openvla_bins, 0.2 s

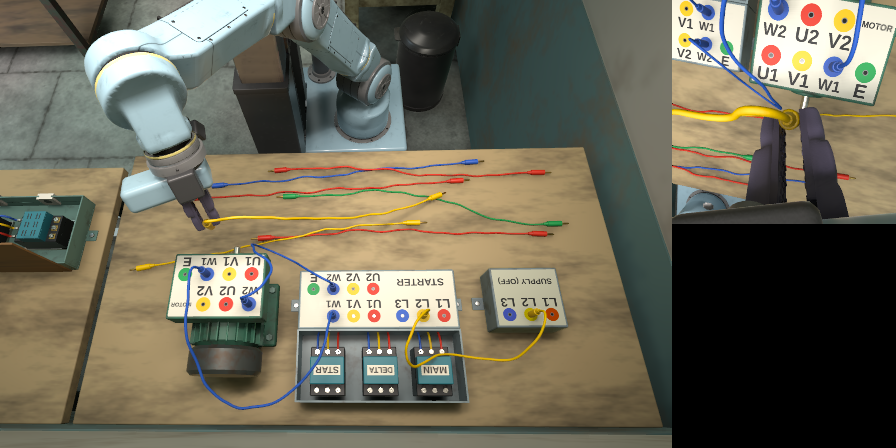R -175 -10 557, 19 73 66, -93 35 -12, 10. Base. Camera 779, -4 -40 -92

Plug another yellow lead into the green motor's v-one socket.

129 145 131 109 142 145 0 128 128 128
